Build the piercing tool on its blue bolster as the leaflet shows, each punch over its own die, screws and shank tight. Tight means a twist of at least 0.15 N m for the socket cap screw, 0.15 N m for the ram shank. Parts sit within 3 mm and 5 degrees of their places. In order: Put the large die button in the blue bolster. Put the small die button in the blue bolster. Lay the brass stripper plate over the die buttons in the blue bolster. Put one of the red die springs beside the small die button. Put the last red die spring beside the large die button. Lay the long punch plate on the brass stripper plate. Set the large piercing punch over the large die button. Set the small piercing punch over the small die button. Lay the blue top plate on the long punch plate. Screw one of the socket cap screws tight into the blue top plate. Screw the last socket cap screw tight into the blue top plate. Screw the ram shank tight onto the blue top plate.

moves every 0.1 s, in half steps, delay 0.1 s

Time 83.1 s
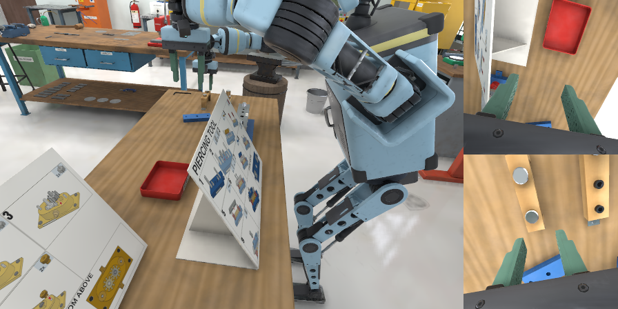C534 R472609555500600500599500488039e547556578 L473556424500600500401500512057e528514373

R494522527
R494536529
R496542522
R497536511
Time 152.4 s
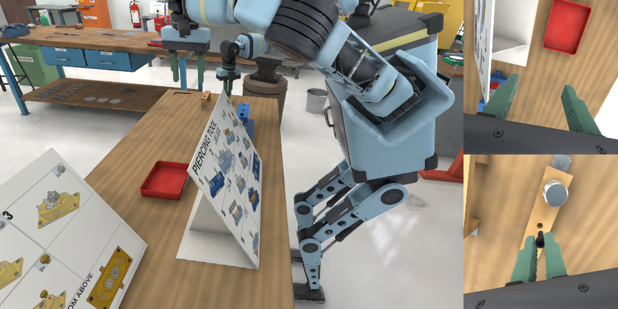C534 R499615560499600500589501546011e569557597 L473556425500600500401500512057e529513373

R519458433501436497500
R521470425501430497500e476484484
R521472425500428500500e479482486
R523472424500428500500
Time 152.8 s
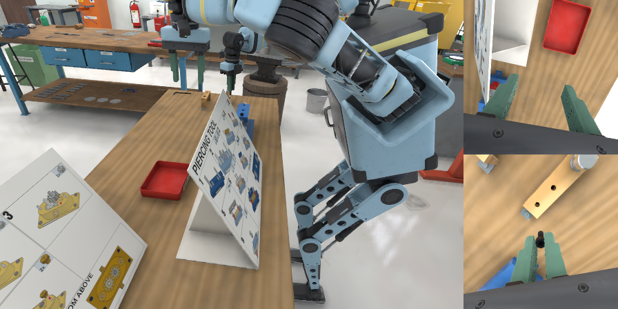C534 R504605544499600500552500586011e564552594 L473556424500600500401500512057e529513373

R523472426499430498500
R521472425499428498500
R521472426500428500500
R521472426500428500500
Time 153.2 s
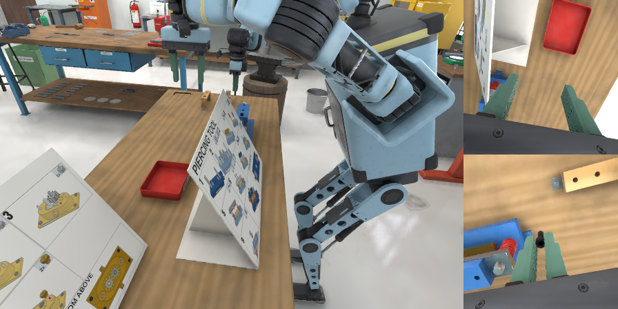C534 R508599529500600501506499600011e559551590 L473557424500600500401500512057e529513373

R521470426500428500500e464482463
R521472425500428500500e462480459
R521472425500428500500
R521474426499430498500
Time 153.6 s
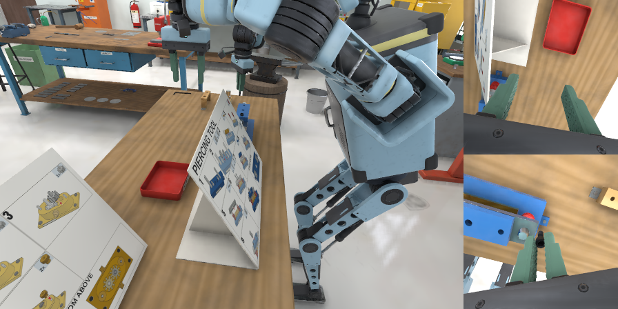C534 R513593513499600501453499588011e551547583 L473557424500600500401500512057e529513373

R521480433499436498500
R515506454498454501500
R506530473498474501500
R503526491500490500500
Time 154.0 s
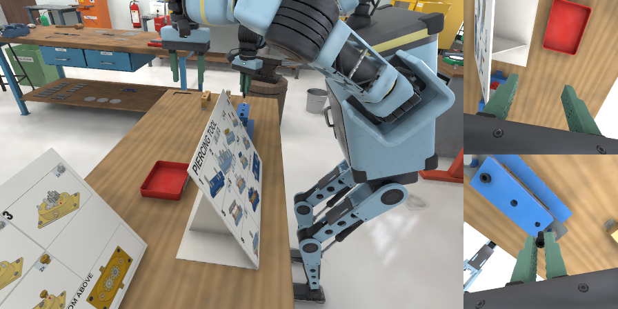C534 R517593500500600500421500561011e544548573 L473556424500600500401500512057e529513373

R501510498500498500500
hold
hold
R499508503
R501518502
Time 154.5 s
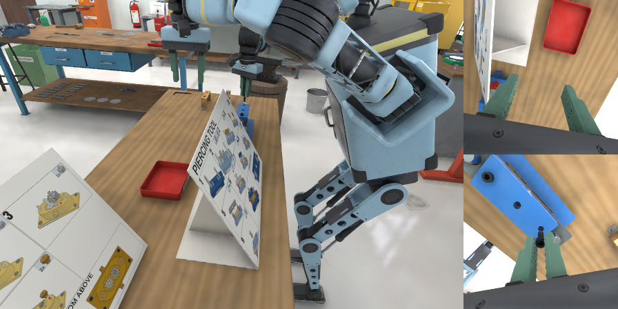C534 R517594500500600500420500560011e544549573 L473556424500600500401500512057e529513373

R500518500
R500514500
R500514500
R500514500
